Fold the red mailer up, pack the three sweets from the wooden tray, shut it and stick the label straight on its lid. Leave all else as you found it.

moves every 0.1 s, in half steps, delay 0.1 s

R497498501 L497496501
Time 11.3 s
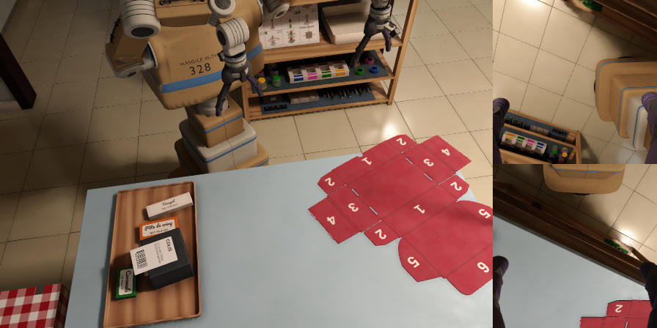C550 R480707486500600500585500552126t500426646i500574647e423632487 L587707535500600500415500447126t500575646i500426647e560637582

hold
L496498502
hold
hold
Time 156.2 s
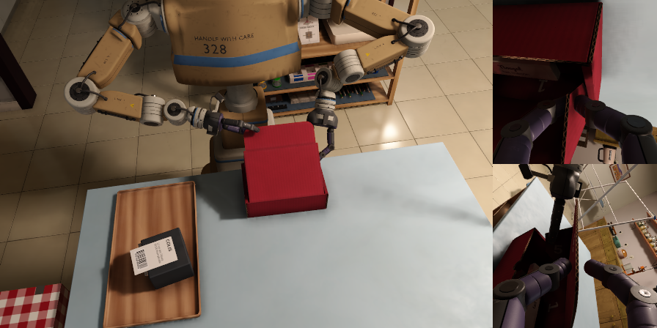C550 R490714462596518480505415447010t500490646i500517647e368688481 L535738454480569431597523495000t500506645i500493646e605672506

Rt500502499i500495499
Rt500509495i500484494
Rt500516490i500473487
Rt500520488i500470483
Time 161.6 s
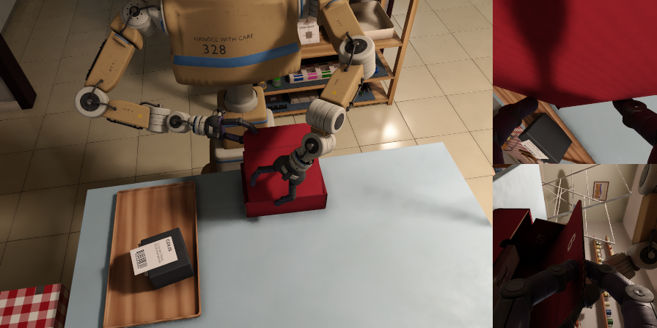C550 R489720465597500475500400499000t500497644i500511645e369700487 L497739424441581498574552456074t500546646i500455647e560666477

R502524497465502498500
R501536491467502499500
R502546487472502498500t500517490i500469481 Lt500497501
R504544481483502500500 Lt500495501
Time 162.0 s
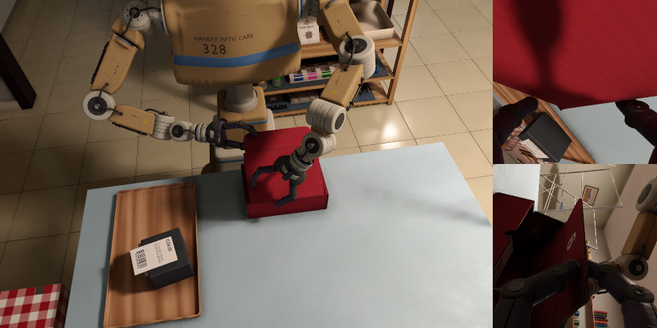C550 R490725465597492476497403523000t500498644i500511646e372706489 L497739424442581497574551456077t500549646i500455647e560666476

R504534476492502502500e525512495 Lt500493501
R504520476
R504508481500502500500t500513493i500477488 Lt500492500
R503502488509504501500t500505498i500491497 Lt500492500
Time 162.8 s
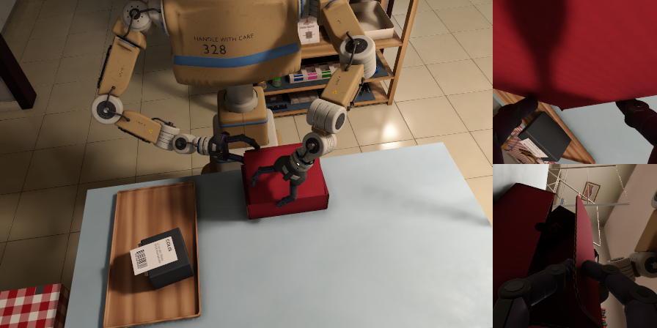C550 R490734460596492473498402521003t500495644i500514645e377710490 L497739424442581497574551456076t500549646i500456647e560666476

R503500495532510503500t500489501i500505500 Lt500490499i500510499
R502500497532512503500t500485501i500507500 Lt500493500i500502500
R502500497534512504500t500486501i500507500 Lt500496500i500498501
R502500497534510504500t500491501i500509500e498492492 Lt500498500i500496501
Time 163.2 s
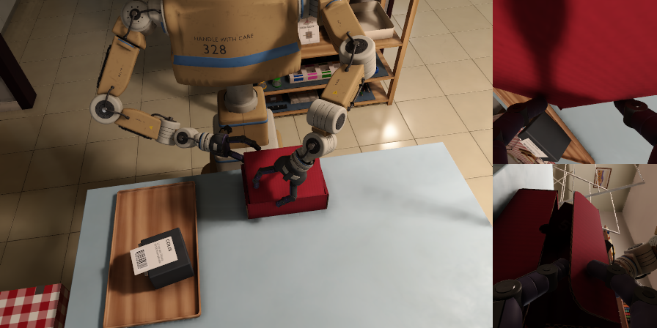C550 R491735460594501466500400499019t500485645i500521646e375710492 L497739424441581497574552457065t500547646i500465646e560666477

R503498495534510504500t500496501 Lt500498500i500495501
R503496495533510505500i500505501 Lt500499500i500494501
R502492494534510507500 Li500493501
R502490494534508507500
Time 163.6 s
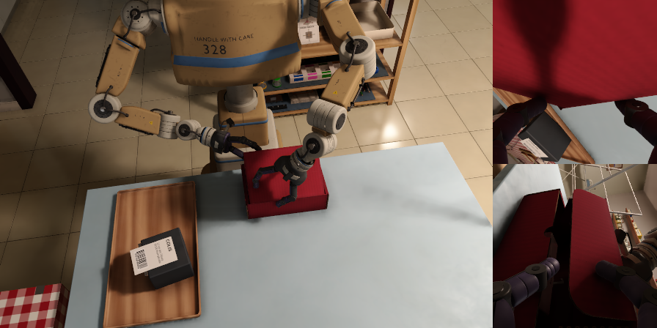C550 R491736459591512461502403475035t500476646i500528645e375709491 L497739424441581497574552457067t500548646i500464646e560666477

R503490492533508505500 Lt500499500
R502492494519504504500i500503502 Lt500496500i500494500
Ri500503502
hold
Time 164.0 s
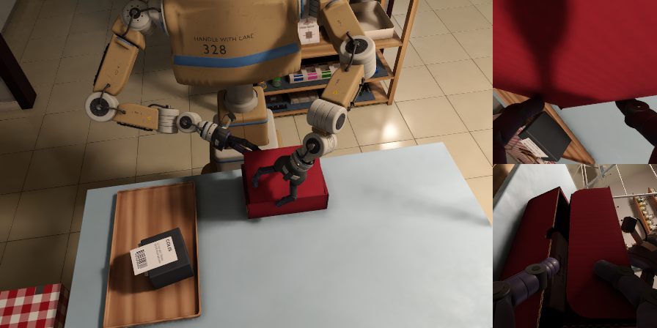C550 R491735459589524461504410456034t500476646i500527646e374706488 L497739424441581497574552457070t500548646i500462646e560666477

hold
R499508497 L497504512487500498500
R499520497502498501500 L497506515473500496500e555508516
R500522500 L498508518468500497500t500496500i500502501
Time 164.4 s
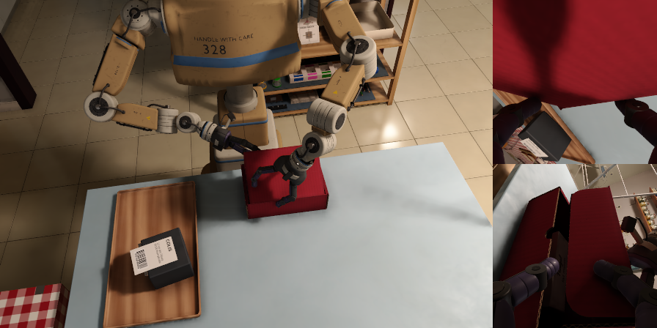C550 R491736459589524461504411455033t500476646i500526646e374706488 L497739424442581494574550455072t500548646i500459646e563666477

R499516502 L498510518469502496500
R499512504 L498512518472502495500
R498506503 L498514518473502496500
R498502503i500508502 L499516516475502495500
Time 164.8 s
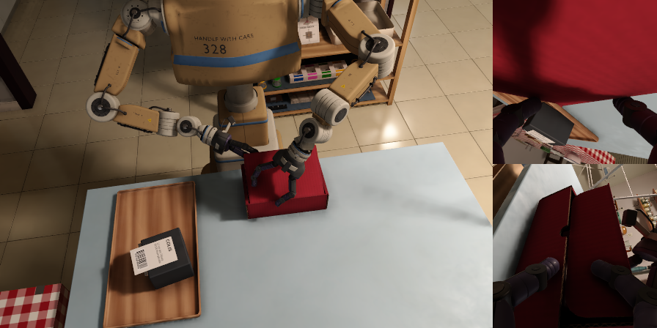C550 R491741460589525463506411455030t500476646i500523646e374707490 L497739425443578476575538446070t500546646i500459646e574668481

R499500502i500509502 L499518516477502494500
Ri500511502
L499514512496502495500
Ri500512502
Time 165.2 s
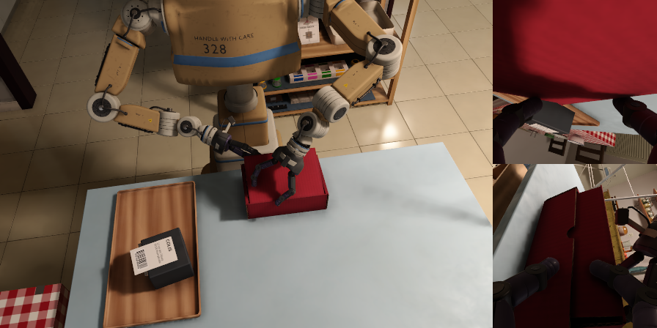C550 R491742461589525463506411455029t500476646i500522646e374708490 L497740426443574464575529441069t500546646i500460646e579671483

Ri500513502
R499492497i500514502 L500514510499502494500
R489490509i500514502e491494499 L499516512493504493500
R473488522i500514502 L499518512486504493500
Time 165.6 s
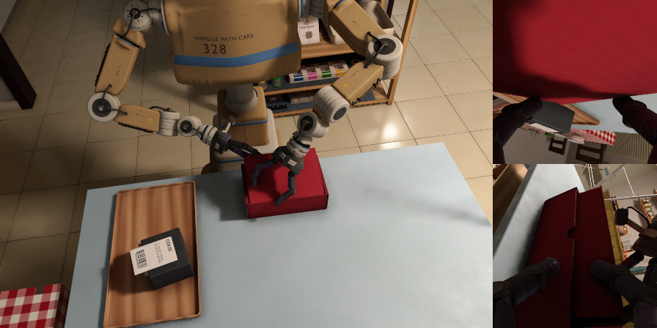C550 R491742462589525462506411455033t500476646i500526647e374708491 L497740426443574463575529441069t500546646i500460646e579671484

R440484524 L498520511477502494500
R412480522i500494499 L499510509475500495500
R408470514i500488499 L499476504492500497500
R418460507i500488499 L501444503516498499500e489452488
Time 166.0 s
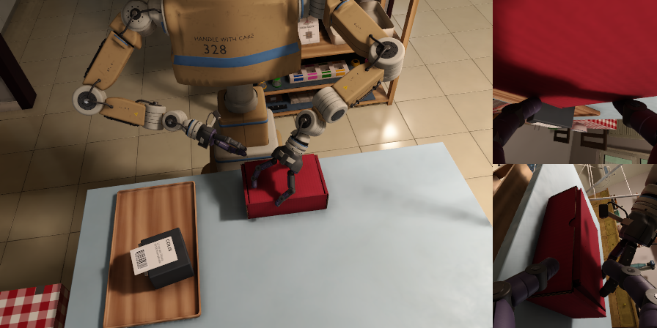C550 R476739466589525462506411455040t500476646i500533648e363704495 L497742427445570454575518436070t500546646i500459646e581675485

R424456501i500493499 L504444508522488496500t500501500i500495500e484440484
R430458500 L510472521520478489500e479458485
R457474502 L513490531517474485500
R486488503 L513492531517472485500
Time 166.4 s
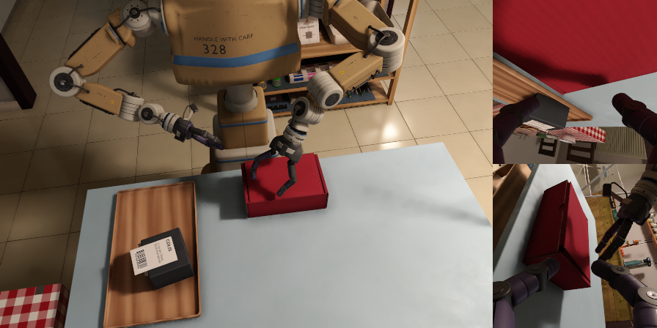C550 R461730466589525462505411455031t500476646i500524647e349691503 L498734429453578459582522448072t500545646i500456647e579665483

L513494531517472485500
L513492531517472485500
L513494531517474485500
L513494531517474485500
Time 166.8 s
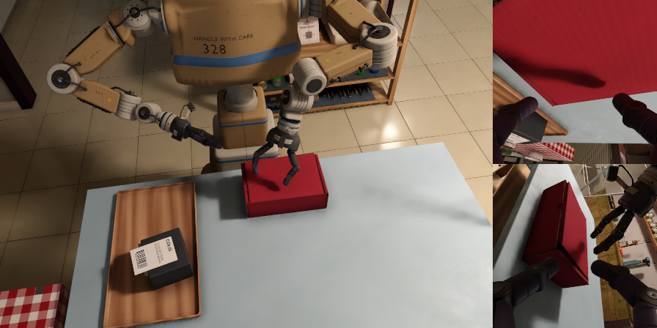C550 R460730466589525462505411455031t500476646i500524647e348689504 L501733436470587461593518468074t500546646i500455647e573660480

L513494531517472485500
L513494531517472485500e449464489
L513498533517472485500e447456493
L514504536519472484500e446462494
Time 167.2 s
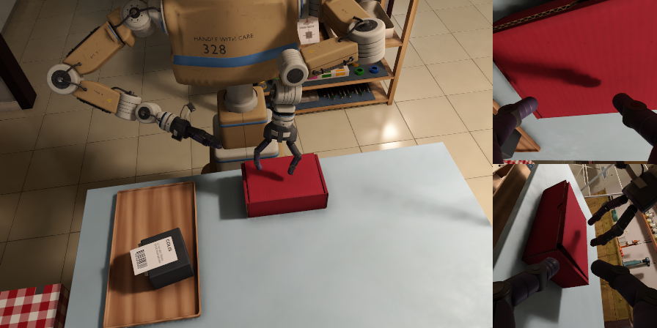C550 R460730466589524462505411455031t500476646i500524647e348690504 L505732442486594468599511490074t500546646i500455647e564654478

L517520543517472485500e452474496
L518536548516476487500e459488496
L514532536511484491500e471498497
L507518515
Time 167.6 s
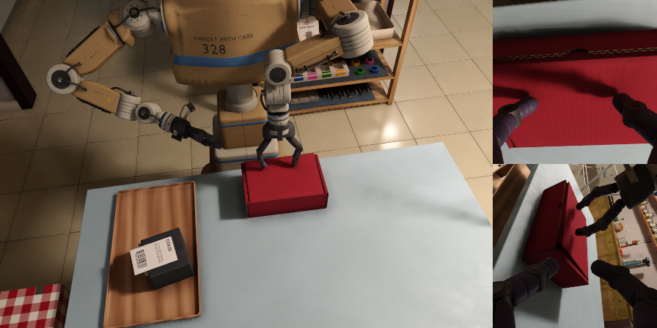C550 R460730466589524462505411455031t500476646i500524647e348690504 L508738451501598478600501509074t500546646i500455647e555648477

L502512504
L503506502500502500500t500495500i500505500
L508480503497506501500
L515456503493512503500t500495500i500505500
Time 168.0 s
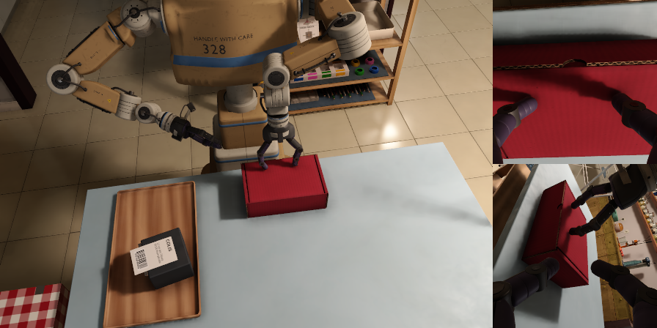C550 R460730466589524462505411455031t500476646i500524647e348690504 L509740452502598479600500510070t500543646i500456646e553649477

L524460504488520504500t500495500i500505500
L531478504484528506500t500495500i500505500
L535490502481530506500t500495500i500505500
L537492503481530506500t500495500i500505500
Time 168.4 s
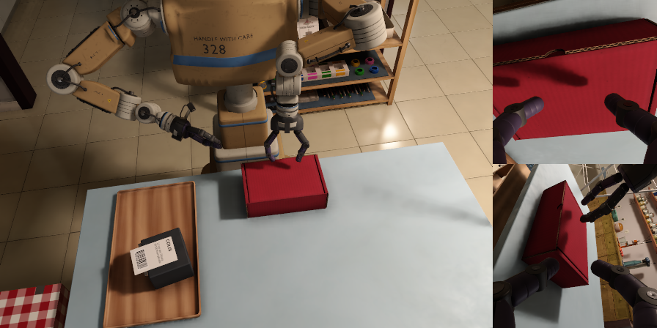C550 R460730466589524462505411455031t500476646i500524647e348690504 L513733452495595470600504493058t500537646i500462646e563644479

L535492505481532506500t500495500i500505500
L534492504481532506500t500495500i500505500
L534492504483530508500t500495500i500505500
L537492503483530508500t500495500i500505500
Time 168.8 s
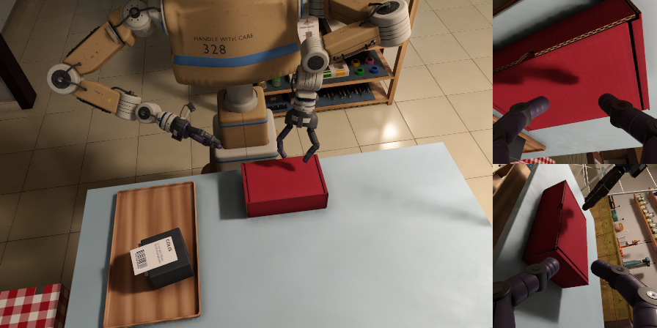C550 R460730466589524462505411455031t500476646i500524647e348690504 L520732452482590460595506470046t500531646i500468646e579647485

L537492503481530506500t500495500i500505500
L535492502481530506500t500495500i500505500
L535492502481532506500t500495500i500505500
L535492502481532506500t500495500i500505500e567528575
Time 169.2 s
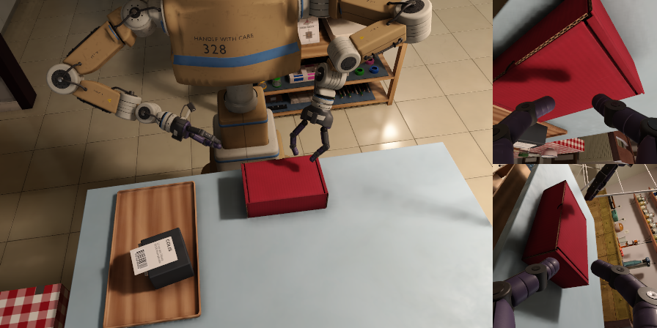C550 R460730466589525462505411455031t500476646i500524647e348690504 L527730452468583454586505449034t500524646i500473646e597653497

L535492502481532506500t500495500i500505500
L532492503481530506500t500495500i500505500
L521494502488518504500t500495500i500505500
Lt500495500i500505500
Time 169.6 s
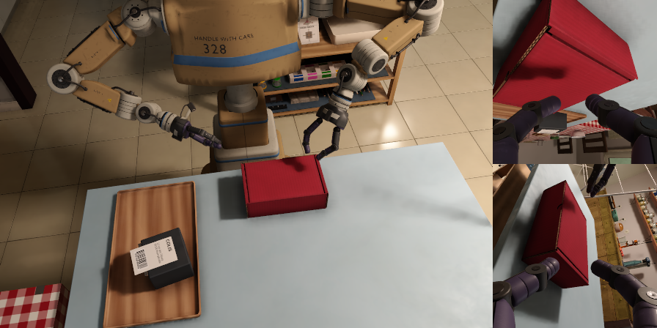C550 R460730466589525462505411455031t500476646i500524647e348689504 L534729452454575452573500432022t500518646i500479646e610659512

L499498502500502500500t500495500i500505500
Lt500495500i500505500
Li500505500
Li500505500
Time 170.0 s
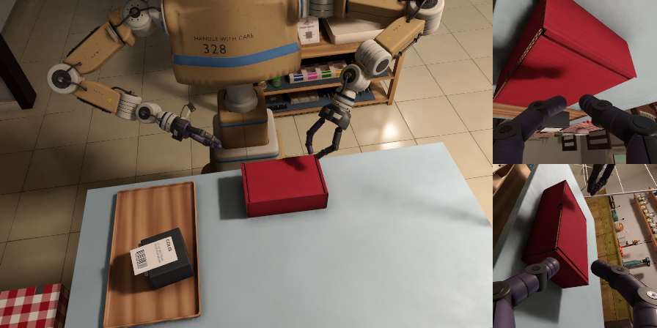C550 R460730466589525462505411455031t500476646i500524647e348690504 L534729452453574452572500430010t500512646i500485646e611659515

Li500501500
R499498502 L502496501t500494498i500507497
R497498501 Lt500499500i500501500
Lt500497499i500506498
Lt500503501i500499501
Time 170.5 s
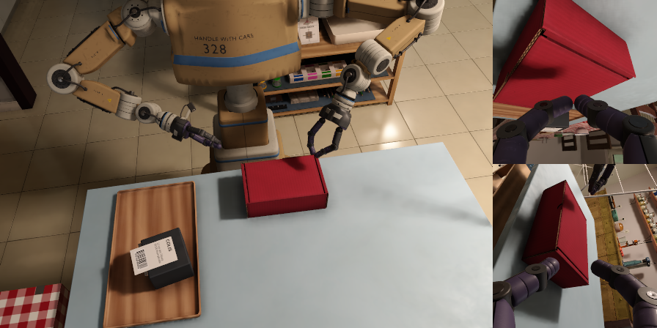C550 R460730466589525462505411455031t500476646i500524647e348689504 L535729451453574452572500430000t500507645i500491645e611659515

Li500499501
hold
B500499503
B500496513
B500493528
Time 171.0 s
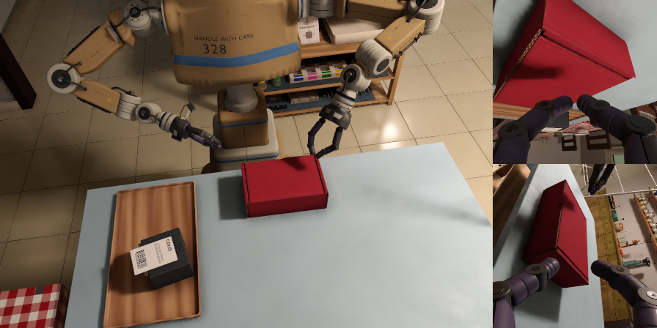C550 R460730466589525462505411455031t500476646i500524647e348689504 L535729452454574452572500431003t500510646i500490646e611659515

B501489542
B501486554
L499498502 B501483563
B501482570
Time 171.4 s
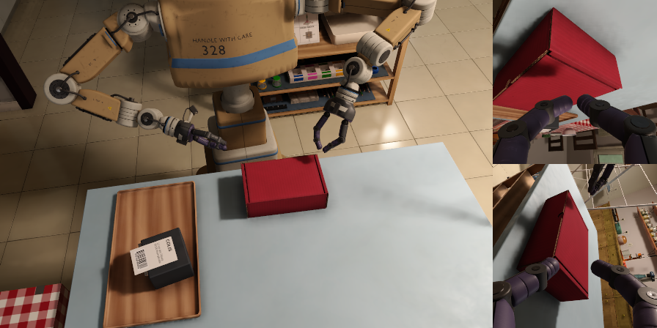C550 R466730464593525473511411456031t500476646i500524647e349689488 L541729458459574447579500439003t500510646i500490646e610659530

B501481573
L499498502 B502481575
B502482571
R500498500 B501483565
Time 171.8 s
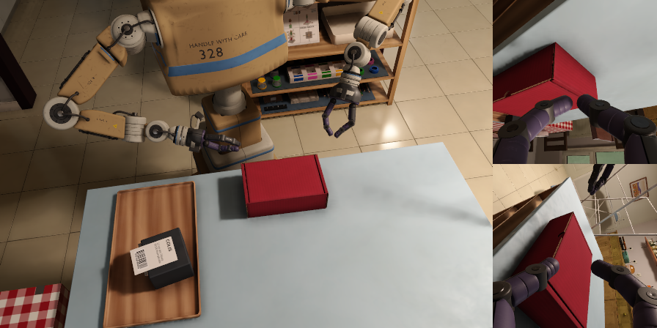C550 R476730462597525493520411459031t500476646i500524647e357689461 L551729473472574440591500458003t500510646i500490646e603659558

B500485556
B501488545
B501492530
B500496516
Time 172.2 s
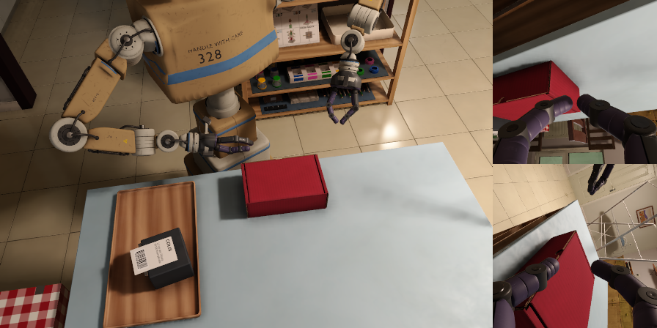C550 R484730462596524510526411463031t500476646i500524647e368689441 L557729486482574436596500474003t500510646i500490646e593659578

hold
hold
hold
hold
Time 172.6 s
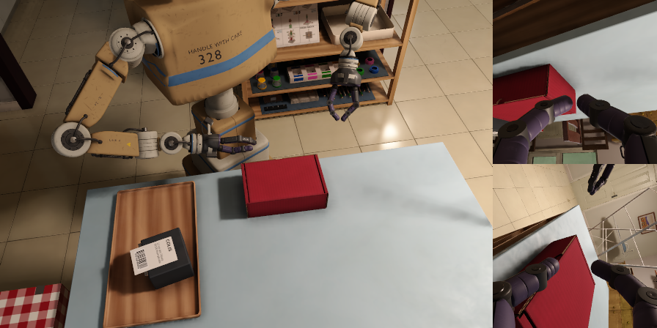C550 R486730463596525513528411464031t500476646i500524647e370689438 L557729488484574435597500476003t500510646i500490646e591659581

R479468481498502499500t500502500i500498500
R458444459496504499500t500507498i500491497
R439456441492510502500t500504500i500496500
R430482433487516501500t500507498i500489497
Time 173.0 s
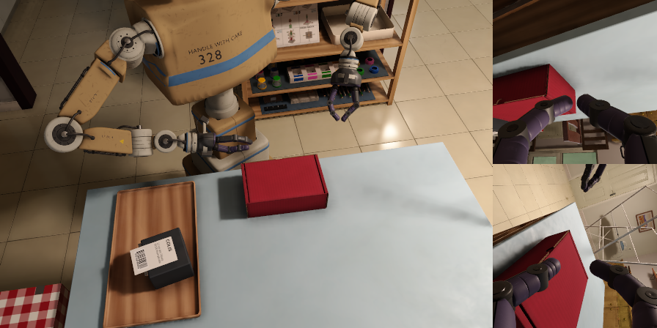C550 R482725458596525511527410464025t500479646i500521646e364684439 L558729488484574435597500476003t500510646i500490646e591659581

R427494430486518500500t500499501i500502501
R426498428483520500500i500502501
R429498427483520500500
R427498426483520500500
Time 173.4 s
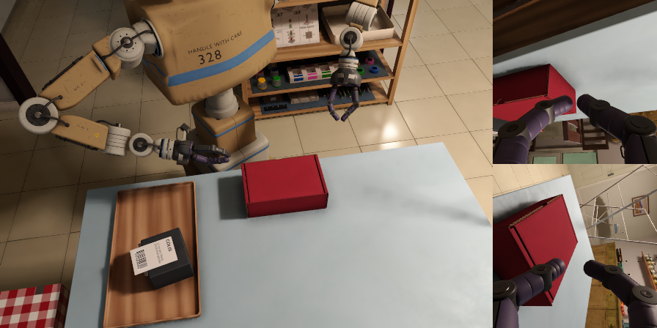C550 R466722443596526496524407471019t500481646i500517646e352673447 L557729488484574435597500476003t500510646i500490646e591659581

R426498428486520500500
R426498428486520500500
R428498429484520501500
R426498428483520500500
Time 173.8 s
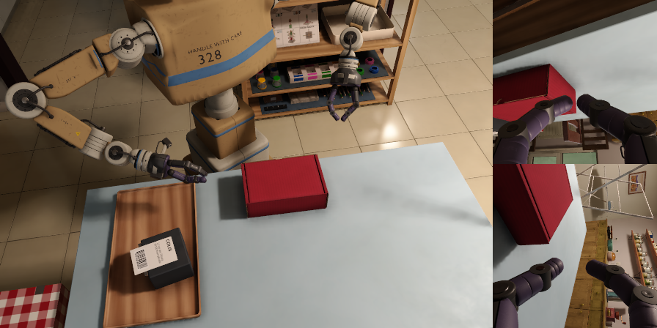C550 R451722426595525479520405478021t500481646i500519646e345666453 L557729488484574435597500476003t500510646i500490646e591659581

R428498429483520500500
R426498428484520501500
R428498429484520501500
R429498430484520501500
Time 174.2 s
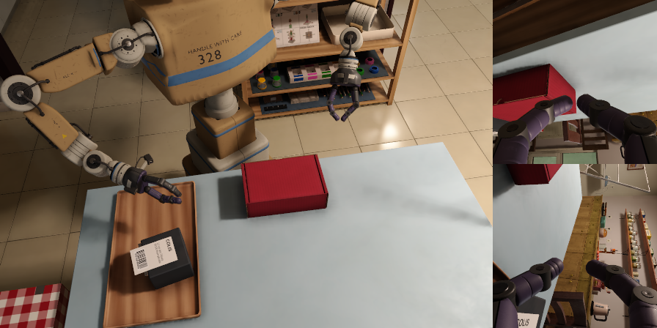C550 R435722410590522463519403487021t500480646i500519646e343662456 L557729488484575435597500476003t500510646i500490646e591659581

R430498428483520500500
R429498427483520500500
R429498430486520500500
R428500429486522500500
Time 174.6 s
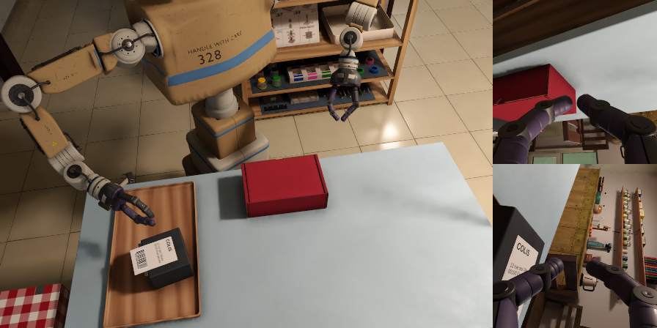C550 R419723393584518449518402496021t500480646i500519646e343663455 L557729488484575435597500476003t500510646i500490646e591659581

R431502431483522500500
R434508433483520500500
R450528446487516501500
R466552465493512500500e539570471
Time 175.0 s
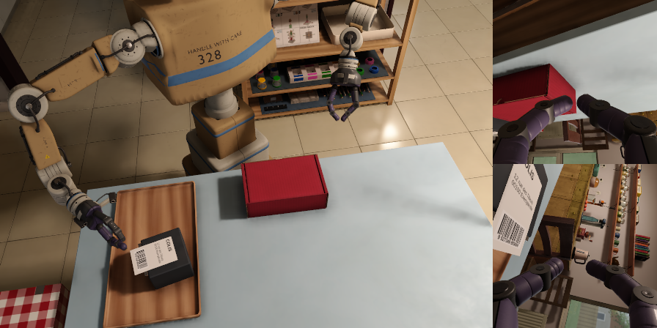C550 R403723378576511436519402505021t500480646i500519646e346669452 L557729488484575435597500476003t500510646i500490646e591659581

R484578481
R499586494498504499500
R502562504
R501520506
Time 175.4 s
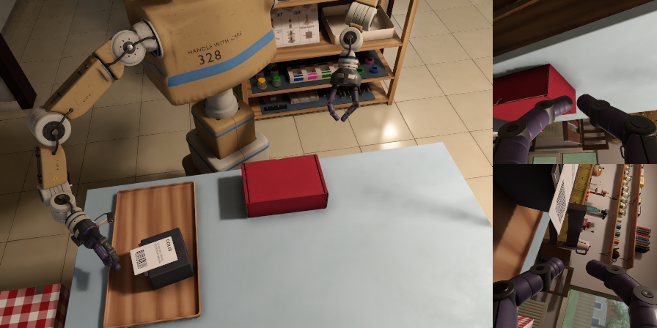C550 R399738372573509432519402507021t500480646i500519646e356687448 L557729488484575435597500476003t500510646i500490646e591660581

R499502504
hold
hold
hold
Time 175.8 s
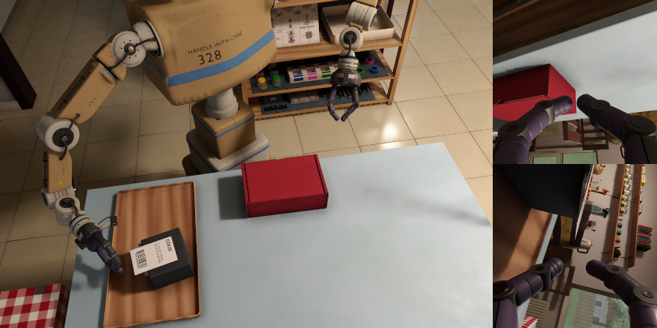C550 R399741373572509431519402507021t500480646i500519646e357691448 L557729488484575435597500476003t500510646i500490646e591660581

hold
R503496502
hold
hold
R501496503
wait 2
